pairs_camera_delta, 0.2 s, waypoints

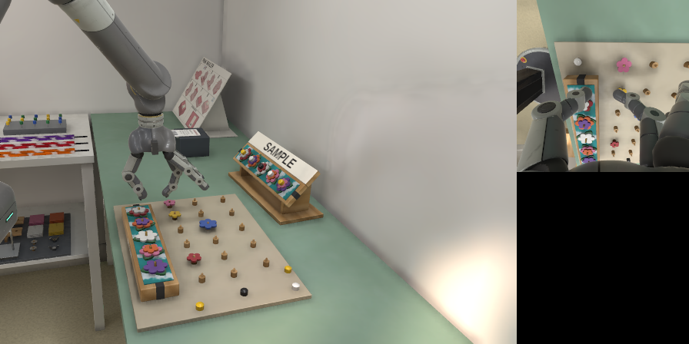R -267 47 1164, -4 92 38, 95 -9 31, 36, tips 0 -31 176, 30 124 157, 0 28 178, -30 124 157. Base. Camera 585, 7 -92 -38

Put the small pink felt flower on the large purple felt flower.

position x=+13 y=-5 z=+24 rotation rx=+1.0 ry=-7.7 rz=-3.5 grip=+1 thumb thumb_x=+0 thumb_y=+0 thumb_z=+0 index index_x=+0 index_y=+0 index_z=+0 middle middle_x=+0 middle_y=+0 middle_z=+0 ring ring_x=+0 ring_y=+0 ring_z=+0 | base forward=+0 left=+0 turn_left=+0.0
